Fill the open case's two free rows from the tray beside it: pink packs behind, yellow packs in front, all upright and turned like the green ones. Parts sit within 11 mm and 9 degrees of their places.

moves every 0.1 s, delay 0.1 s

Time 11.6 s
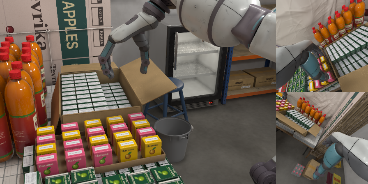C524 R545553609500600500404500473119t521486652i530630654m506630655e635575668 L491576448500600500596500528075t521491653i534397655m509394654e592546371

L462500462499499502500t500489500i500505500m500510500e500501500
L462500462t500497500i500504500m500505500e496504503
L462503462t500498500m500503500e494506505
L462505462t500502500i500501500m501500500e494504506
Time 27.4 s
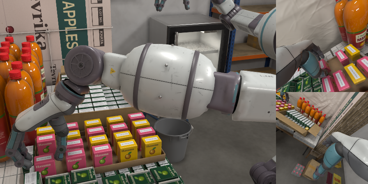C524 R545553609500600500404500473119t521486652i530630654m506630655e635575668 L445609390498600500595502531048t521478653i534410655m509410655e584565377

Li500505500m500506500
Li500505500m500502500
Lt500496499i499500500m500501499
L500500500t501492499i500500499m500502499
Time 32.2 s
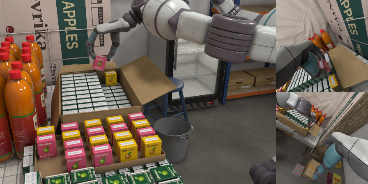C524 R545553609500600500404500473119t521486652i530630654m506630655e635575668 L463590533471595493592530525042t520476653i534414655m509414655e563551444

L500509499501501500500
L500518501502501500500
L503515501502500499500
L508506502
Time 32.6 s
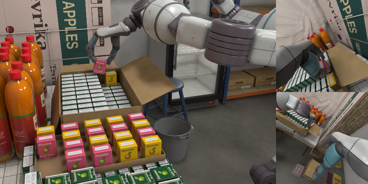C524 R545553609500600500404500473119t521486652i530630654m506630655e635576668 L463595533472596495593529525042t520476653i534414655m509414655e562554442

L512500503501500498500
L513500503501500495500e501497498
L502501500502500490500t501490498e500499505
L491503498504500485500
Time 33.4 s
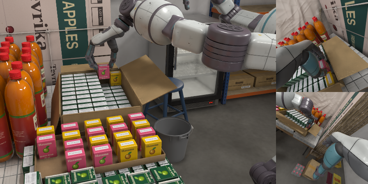C524 R544553609500600500404500473119t521486652i530630654m506630655e635575668 L464602533497600502597502526042t520476653i534414655m509414655e562559447

L500509500500500500500
hold
hold
hold
Lt501495499i500502499m500503499
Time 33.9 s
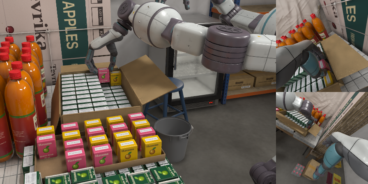C524 R545553609500600500404500473119t521486652i530630654m506630655e635575668 L464604533498600502597502526042t520476653i534414655m509414655e562559447

Lt500501500i500501500m500501500
Li500499500m500499500
hold
Lt500499500i500498500m500498500
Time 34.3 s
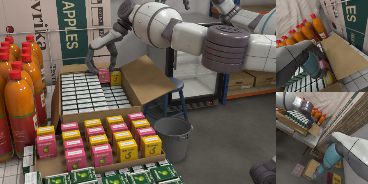C524 R545553609500600500404500473119t521486652i530630654m506630655e635575668 L464604533497600502597502526045t520478653i534413655m509413655e562559447

Lt500501500
Lt500504500i500494500m500494500
Lt500502500i500494500m500494500
Lt501500500
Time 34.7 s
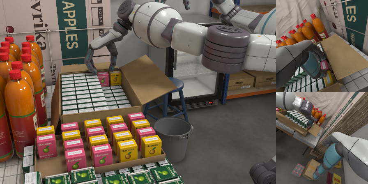C524 R545553609500600500404500473119t521486652i530630654m506630655e635575668 L464604533497600502597502526052t520480653i534407655m509408655e562559447

Lt501498500
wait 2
L500496500
L500490500
L500486493
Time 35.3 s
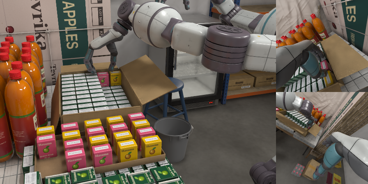C524 R545553609500600500404500473119t521486652i530630654m506630655e635575668 L464603533497600502597502526052t521478653i534406655m509406655e562559447

L501486482
L501489467
L501494455500499500500e503497460
L502499448e505498454
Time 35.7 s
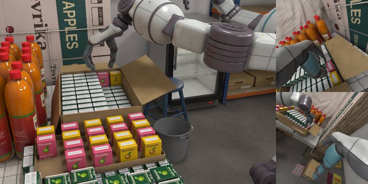C524 R545553609500600500404500473119t521486652i530630654m506630655e635576668 L464597523497600502597502526052t521478653i534406655m509406655e563557435

L502500447e507501453
L502500447499499499500e509501456
L502500448e510501459
L502500448e513502457
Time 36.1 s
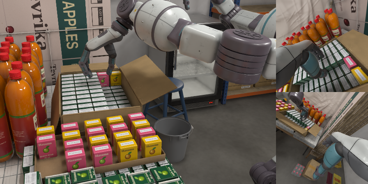C524 R545553609500600500404500473119t521486652i530630654m506630655e635575668 L465597500497600501596503527052t521478653i534406655m509406655e566557416

L502500447e513504459
L502501447500499499500e514502462
L502501448e516502462
L502500448e517503463
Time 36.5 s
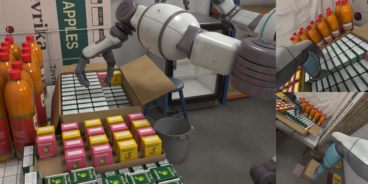C524 R545553609500600500404500473119t521486652i530630654m506630655e635575668 L466597477497600501596502528052t521478653i534406655m509406655e572558398

L502501447499499500500e517503466
L499498448e517502469
L496500448e515504473
L489501450500499499500e511503481
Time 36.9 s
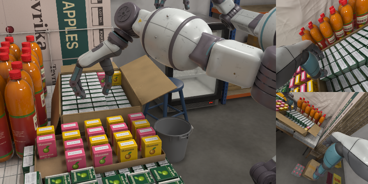C524 R545553609500600500404500473119t521486652i530630654m506630655e635576668 L466598454497600500596503529052t521478653i534406655m509406655e580560384

L481498453e507500489
L474500457e501502498
L466501462499499501500e495502508
L461500469e490500517
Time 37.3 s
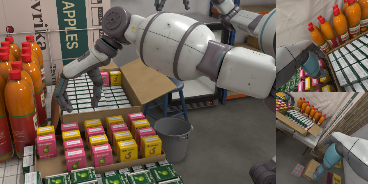C524 R545553609500600500404500473119t521486652i530630654m506630655e635576668 L459597436498600501596502529052t521478653i534406655m509406655e581560382

L459501476e484500526
L464505483e484502527
L474508489499499501500
L486509494
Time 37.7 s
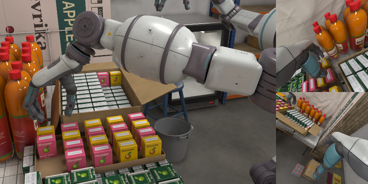C524 R545553609500600500404500473119t521486652i530630654m506630655e635575668 L442599425498600500595502530052t521478653i534406655m509406655e575561392

L495505498
hold
hold
hold
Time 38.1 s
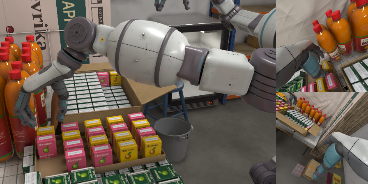C524 R545553609500600500404500473119t521486652i530630654m506630655e635575668 L439601423498600500595502531052t521478653i534406655m509406655e574562395

L499500501
L499501500
L495507499
L492514498
